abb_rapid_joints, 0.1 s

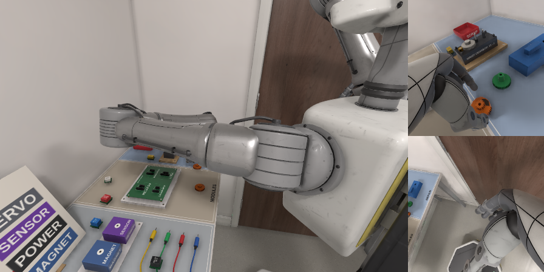R joints 145 18 95 133 -127 -96 -58, 237 -334 388, -3 74 -67, 70 -46 -55, 104, tips 9 -10 133, 25 112 135, 7 113 135, -11 113 131. L joints 74 53 -81 121 -141 86 -48, 570 138 32, 21 -25 -95, -80 -60 -2, 30, tips 13 -18 134, 16 -83 136, 6 -47 79, -11 -43 70. Torso joints 654. Base. Camera -97 487 534, 78 -45 -44, -49 -87 3
T_ROB_R: MoveAbsJ [144.8,18.0,95.4,132.8,-127.1,-95.5,-58.2], vmax, fine, tool0;
T_ROB_R: g_MoveTo 103.7;
T_ROB_R: Set_thumb [8.7,-10.1,133.0];
T_ROB_R: Set_index [24.9,112.4,134.9];
T_ROB_R: Set_middle [6.5,112.7,135.3];
T_ROB_R: Set_ring [-11.4,113.2,131.3];
T_ROB_L: MoveAbsJ [73.8,53.0,-81.5,120.7,-141.5,86.3,-47.7], vmax, fine, tool0;
T_ROB_L: g_MoveTo 30.3;
T_ROB_L: Set_thumb [13.3,-18.3,133.8];
T_ROB_L: Set_index [15.9,-82.6,135.7];
T_ROB_L: Set_middle [6.4,-47.0,78.6];
T_ROB_L: Set_ring [-10.9,-43.2,70.0];
Set_torso [654.5];
Set_base [0.0,0.0,0.0];

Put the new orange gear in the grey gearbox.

T_ROB_R: Set_thumb [8.8,-9.9,133.1];
T_ROB_R: Set_index [24.9,112.2,134.9];
T_ROB_R: Set_middle [6.5,112.7,135.4];
T_ROB_R: Set_ring [-11.4,113.0,131.4];
T_ROB_L: MoveAbsJ [76.4,54.4,-79.7,121.8,-137.7,87.4,-49.0], vmax, fine, tool0;
T_ROB_L: g_MoveTo 29.8;
T_ROB_L: Set_thumb [13.1,-18.5,133.8];
T_ROB_L: Set_index [15.9,-82.5,135.6];
T_ROB_L: Set_middle [6.5,-46.9,80.1];
T_ROB_L: Set_ring [-11.0,-43.6,71.1];
